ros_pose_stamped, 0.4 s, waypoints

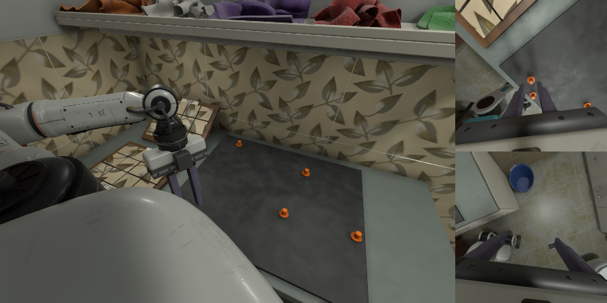R 419 -336 219, 0 0 -100, 0 -100 0, 128. L 221 391 56, 1 -24 -97, 100 4 0, 32. Base. Head 56 38. Camera 118 72 476, 44 65 -62, 83 -56 0
right_pose: {position: {x: 0.4193, y: -0.3359, z: 0.2194}, orientation: {x: -1.000, y: 0.001, z: 0.000, w: 0.000}}
right_gripper: {position: 0.1280}
left_pose: {position: {x: 0.2214, y: 0.3909, z: 0.0564}, orientation: {x: 0.689, y: 0.715, z: -0.086, w: 0.086}}
left_gripper: {position: 0.0323}
base: {forward: 0.0000, left: 0.0000, turn_left: 0.000}
head: {pan: 0.978, tilt: 0.663}

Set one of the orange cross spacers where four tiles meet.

right_pose: {position: {x: 0.4194, y: -0.3360, z: 0.2194}, orientation: {x: -1.000, y: 0.001, z: 0.000, w: 0.000}}
left_pose: {position: {x: 0.2232, y: 0.3917, z: 0.0482}, orientation: {x: 0.670, y: 0.732, z: -0.084, w: 0.089}}
base: {forward: -0.0001, left: 0.0000, turn_left: 0.000}
